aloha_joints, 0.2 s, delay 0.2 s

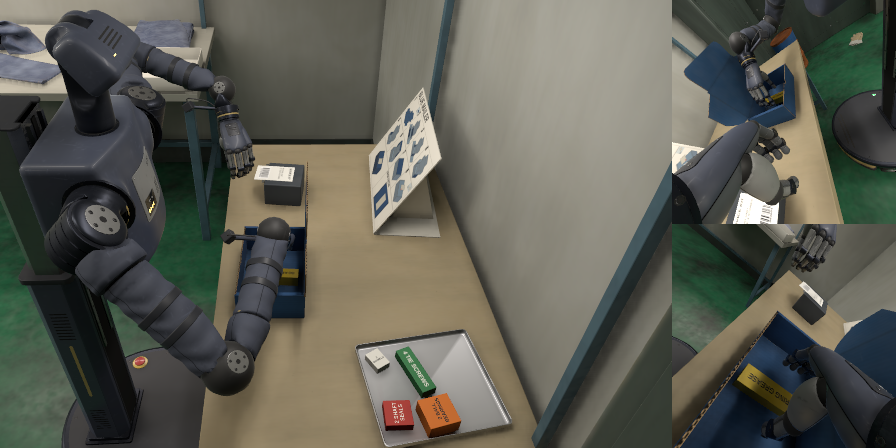R joints 48 27 -69 116 63 -67 -10, 371 41 833, 0 1 -100, 4 100 1, 88, tips 15 -4 124, 21 98 126, 4 99 125, -13 99 122, -28 99 105. L joints 74 116 -90 134 120 -55 -67, 258 351 916, 0 0 -100, -34 94 0, 34, tips 15 -23 124, 21 -72 125, 4 -71 125, -12 -72 122, -28 -74 109. Torso joints 658. Base. Camera 411 -963 1780, 9 77 -63, 100 -8 4
[1.299, 2.028, -1.576, 2.337, 2.096, -0.968, -1.168, 0.35, 0.015, -0.023, 0.124, 0.021, -0.072, 0.125, 0.004, -0.071, 0.125, -0.012, -0.072, 0.122, -0.028, -0.074, 0.109, 0.846, 0.474, -1.213, 2.023, 1.094, -1.167, -0.179, 0.91, 0.015, -0.004, 0.124, 0.021, 0.098, 0.126, 0.004, 0.099, 0.125, -0.013, 0.099, 0.122, -0.028, 0.099, 0.105, 0.658, 0.000, 0.000, 0.000]

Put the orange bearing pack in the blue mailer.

[1.299, 2.029, -1.574, 2.342, 2.094, -0.967, -1.164, 0.35, 0.015, -0.022, 0.124, 0.021, -0.071, 0.125, 0.004, -0.071, 0.125, -0.012, -0.072, 0.121, -0.028, -0.073, 0.109, 0.914, 0.626, -1.081, 2.211, 1.244, -1.257, -0.110, 0.91, 0.015, -0.004, 0.124, 0.021, 0.098, 0.126, 0.004, 0.098, 0.125, -0.013, 0.099, 0.122, -0.028, 0.099, 0.105, 0.658, 0.000, 0.000, 0.000]
